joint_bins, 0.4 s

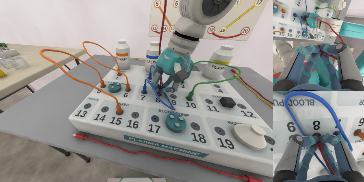R joints 98 38 -110 110 -94 43 -122, 394 -77 860, 5 19 -98, 84 53 15, 6, tips 0 -10 120, 10 0 121, 0 9 121, -9 0 121. L joints 117 66 -85 124 -57 45 43, 351 43 1171, 10 -61 -79, 79 -43 43, 4, tips 0 14 121, 6 0 122, 0 -4 122, -14 0 121. Torso joints 452. Base. Head 0 41. Camera 161 0 1053, 75 0 -66, 0 -100 0

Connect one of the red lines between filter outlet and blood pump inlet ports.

125 126 127 125 125 126 129 0 128 128 128 128 128 128 128 128 128 128 128 128 128 128 128 128 128 128 128 0 128 128 128 128 128 128 128 128 128 128 128 128 128 128 128 128 128 128
